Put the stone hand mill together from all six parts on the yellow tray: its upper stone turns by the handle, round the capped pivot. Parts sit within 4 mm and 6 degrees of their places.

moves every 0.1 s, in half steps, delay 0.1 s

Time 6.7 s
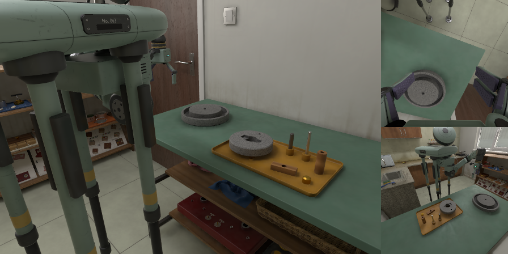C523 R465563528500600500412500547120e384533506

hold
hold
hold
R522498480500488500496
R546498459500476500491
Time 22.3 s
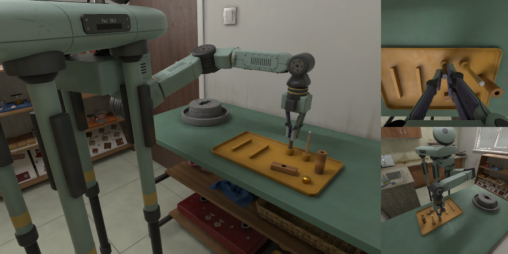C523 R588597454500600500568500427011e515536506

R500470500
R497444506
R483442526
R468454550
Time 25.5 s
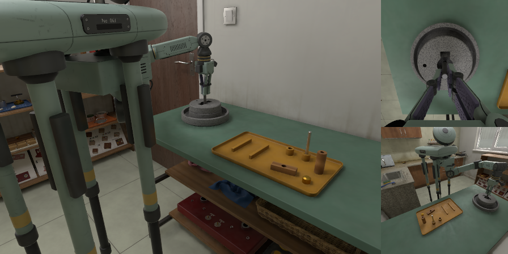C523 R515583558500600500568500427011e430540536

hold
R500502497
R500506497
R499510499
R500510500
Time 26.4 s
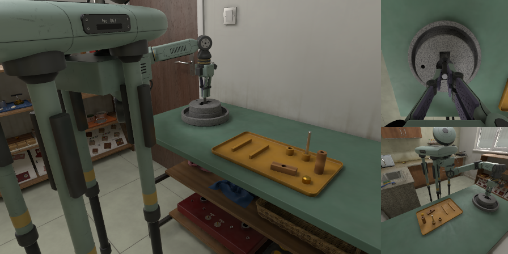C523 R515586558500600500568500427011e429542536

R500508500
R500510500
R500510500
R500510500
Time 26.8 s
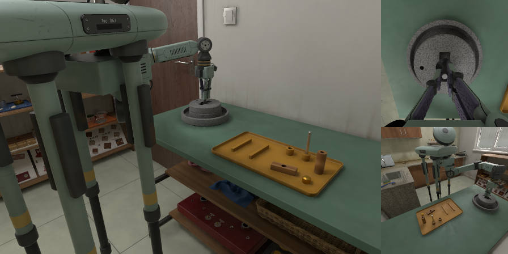C523 R515589558500600500568500427011e429543536

R500510500
R500510500
R500510500
R500508500
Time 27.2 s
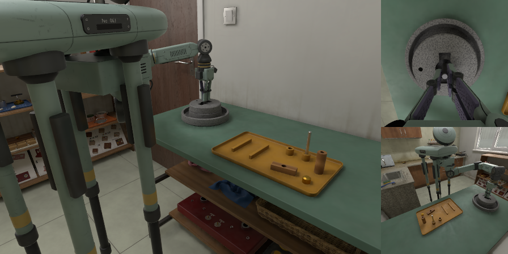C523 R515591558500600500568500427011e429544537

R500508500
R500510500
R500508500500500500514
hold
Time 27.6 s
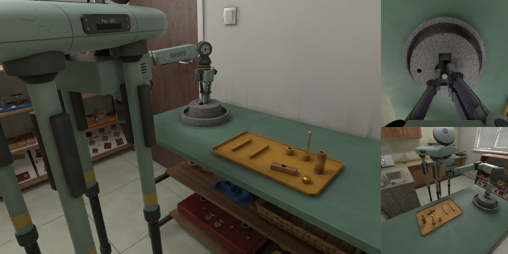C523 R515593558500600500568500427013e429545537

hold
hold
hold
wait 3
R501474499500502500500
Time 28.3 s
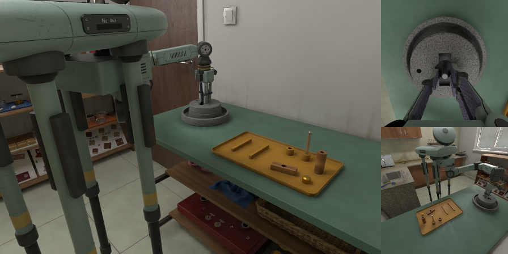C523 R515593558500600500568500427025e429545537

R504450493500506500503
R515452465500514500500
R526472436500524500500
R536492415500530500500e524500504
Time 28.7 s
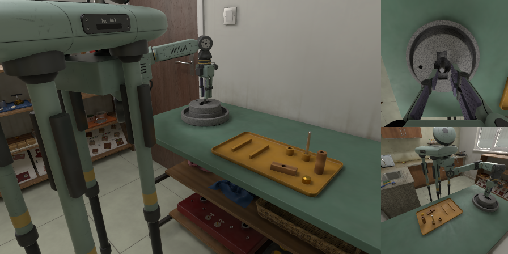C523 R516585555500600500565500424028e430541536

R542506403500528500500
R544512401500528500500
R544512401500528500503
R542514401497528500500
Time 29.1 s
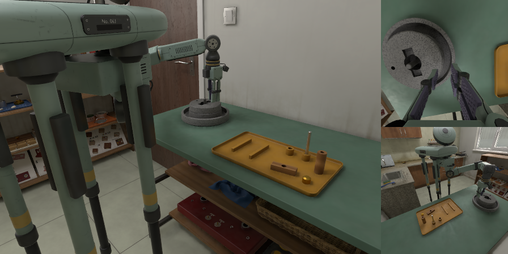C523 R525585535500600501547501411028e437541537

R542514403497526500505
R542514403499526499500
R542512403500528500500
R542512401499528501500
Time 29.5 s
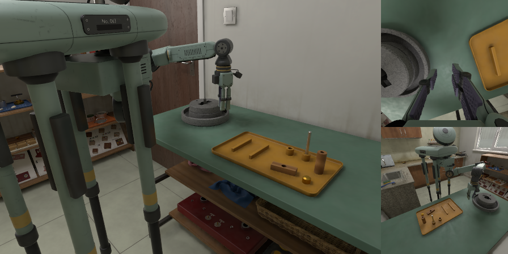C523 R535588514500600500527500404033e449540538

R543514402497526500500
R542514403499526499500e582508488
R542512401499528499504
R543514399499528499500
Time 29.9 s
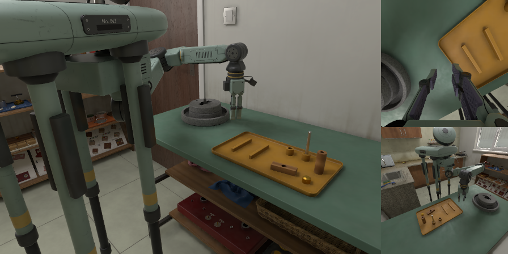C523 R544591493499600500507500400033e466540536

R543514402500528500505
R543512402500528500500
R543512402499528499500
R543514402499528499500
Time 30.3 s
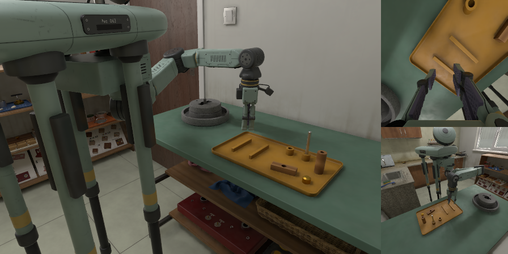C523 R553594471499600501486500401039e486540529

R542514401499528499500
R542512403499526499500
R542514401499526499504
R542514403499528499500
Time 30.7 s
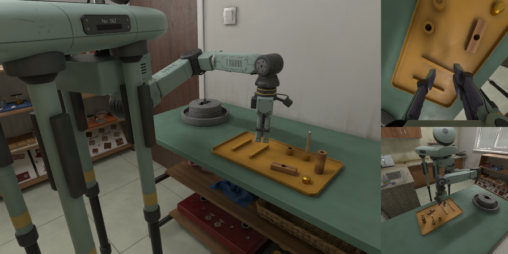C523 R564597447499600500464500407039e509541514

R542516406499528499504
R535516422499524499500
R525520440499518499500
R514520469500512497500
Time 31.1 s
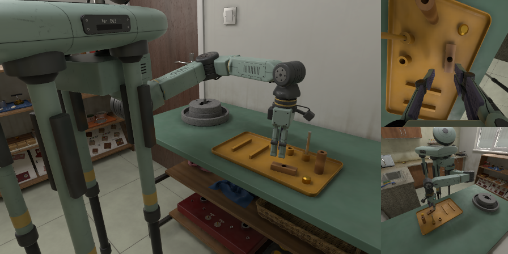C523 R571600430499600500448499415044e519543503

R506520489
R501516499500502500500
R500510500
R500504500
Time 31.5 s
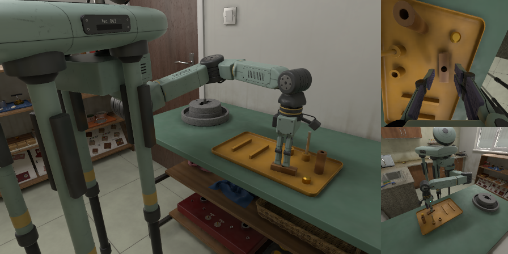C523 R573604426500600500443500418044e522545500

R500502500
hold
hold
R501512501
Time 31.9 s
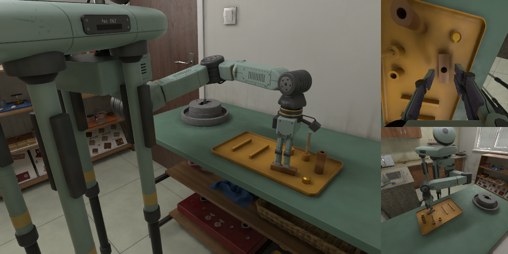C523 R573605426500600500443500418044e522545500

R503524503
R501526504
R499520501
R500510500
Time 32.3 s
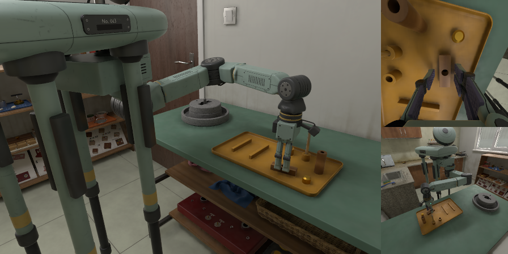C523 R574610426499600500443500418044e522547500

hold
hold
R500500500500500500470
hold
hold
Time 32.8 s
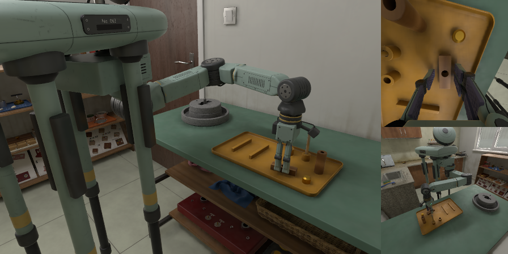C523 R574610426500600500443500418041e522548500

hold
hold
hold
hold
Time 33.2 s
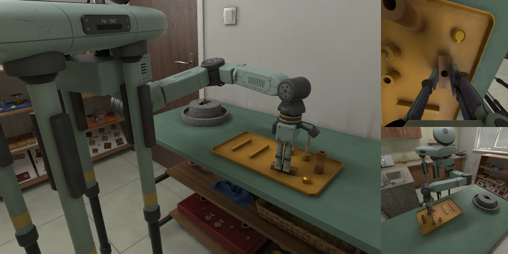C523 R574610426500600500443500418025e522548500

hold
hold
hold
R493480516500494500500e489494514
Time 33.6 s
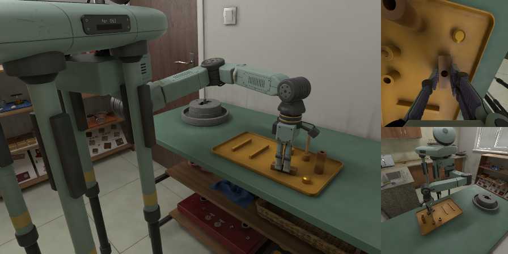C523 R574610426500600500443500418025e522548500

R485460535500486500500e475486531
R472458565499478499500
R463470587500472500500
R458478599500470503500
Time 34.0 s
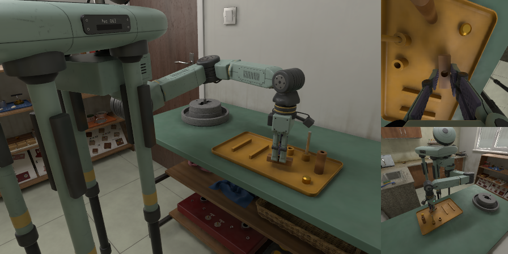C523 R570604434501600500451500413025e517545507

R457480601500472503500
R456480602501472501500
R456478602501472501500
R456478602501470501500
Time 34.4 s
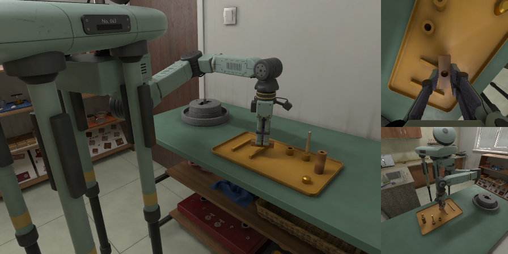C523 R560599458501600500474500404025e495541525

R456478602500470500500
R457480601500472503500
R458480599500472503500e414500533
R457480601501472501500e414502528
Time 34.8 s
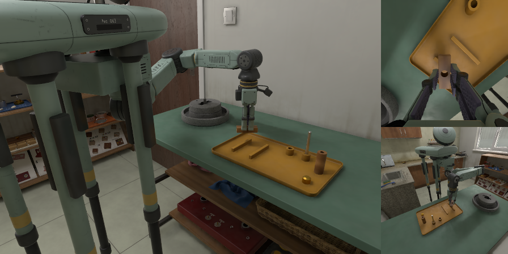C523 R551595477500600499493500400025e479540532

R457480601501472501500
R457480604501470501500
R457480601500472500500
R456480599500472500500
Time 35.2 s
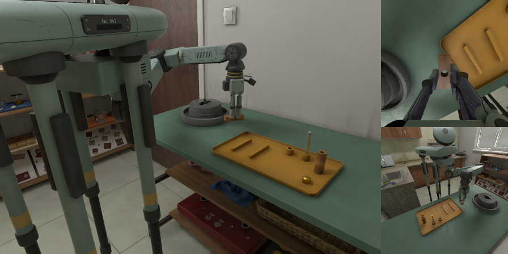C523 R540590502500600500517500401025e455540538

R457480598501472501500
R458480599501472501500
R458480599501472501500
R458480599501472501500
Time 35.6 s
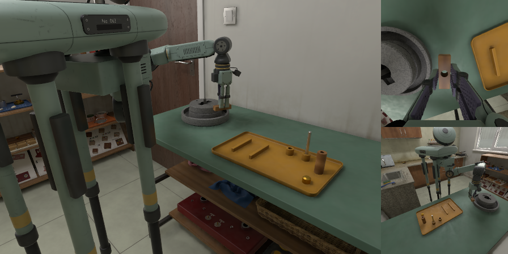C523 R532586521500600499535499406025e444539538

R458480599503472500500
R457480601501472499500
R457480598500472500500
R464488585501474501500
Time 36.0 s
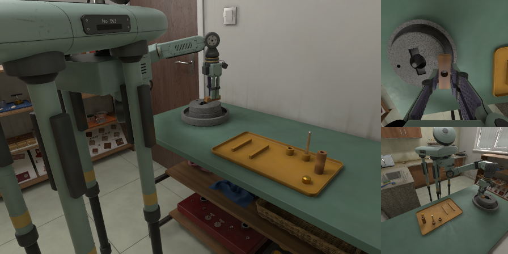C523 R522581543500600499554499416025e434539536

R472498565501478501500
R483508540501486501500
R492514520503492500500
R499514507503496500500
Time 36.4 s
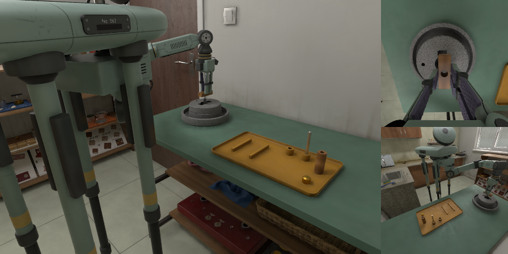C523 R516580558500600499567499426025e431538536

R499510501500498500500
R500506500
hold
hold
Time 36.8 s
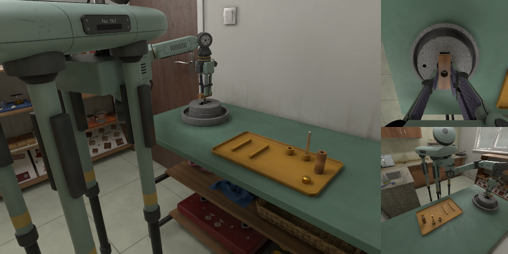C523 R515583559500600500569500427025e430539536

hold
R500502497
R500506497
R499510499
R500510500e500512503
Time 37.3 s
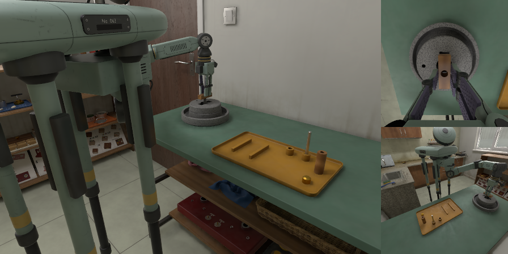C523 R515584558500600500568500427025e430540536

R500510500
R501510499
R500510500
R500510500
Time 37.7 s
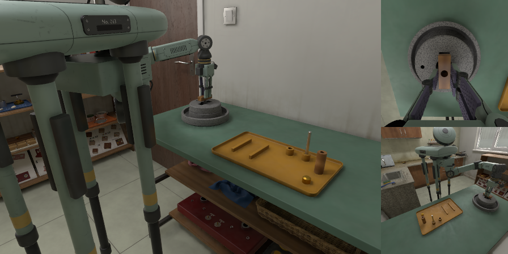C523 R515586558500600500569500427025e430542536

R500510500
R500510500
R500512500
R500512500
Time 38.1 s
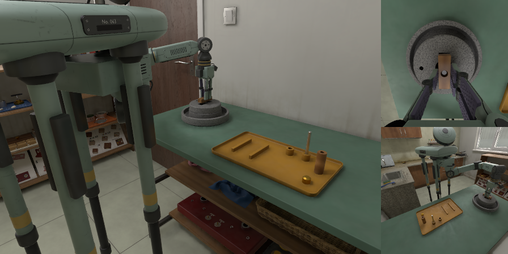C523 R515588558500600500569500427025e429543536

R500510500
R500510500
R500510500
R500510500
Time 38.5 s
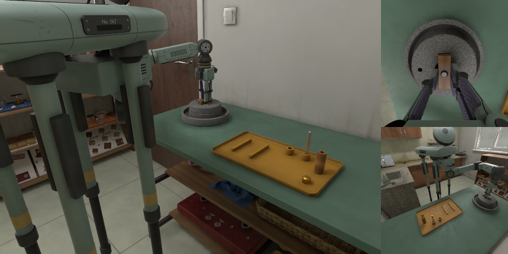C523 R515591558500600500569500427025e429544537

R500510500
R500512500
R500508500500500500513
hold
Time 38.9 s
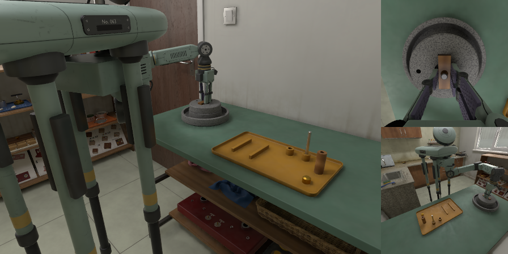C523 R515593558500600500569500427025e429545537

hold
hold
R500502500
hold
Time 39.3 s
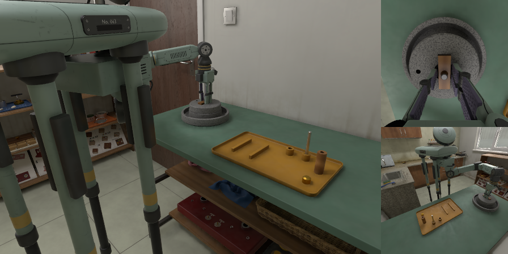C523 R515593558500600500568500427035e429545537

hold
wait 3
R501470496
R506442489
R518438459
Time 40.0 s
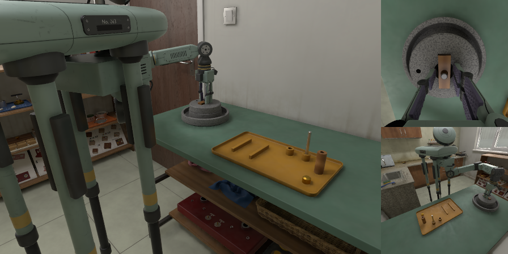C523 R515591558500600500569500427038e429544537

R532456428
R543480411
R547496401
R547510398
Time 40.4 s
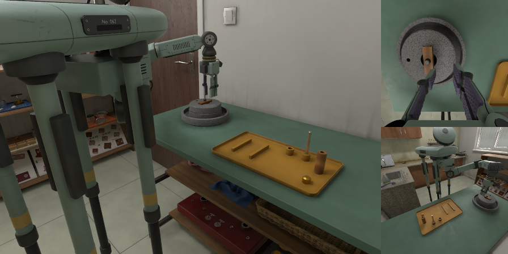C523 R523581542500600500569500427038e436537536

R547514398
R547514401
R546514399e559498502
R544514401
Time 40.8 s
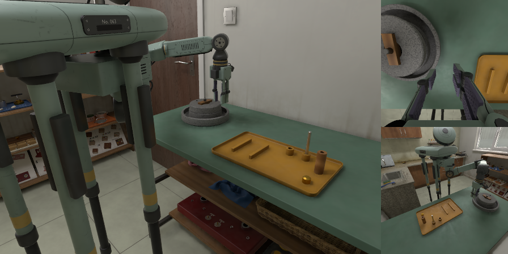C523 R532584522500600500569501427038e444534536

R547516398
R547516401
R546514402
R547514398
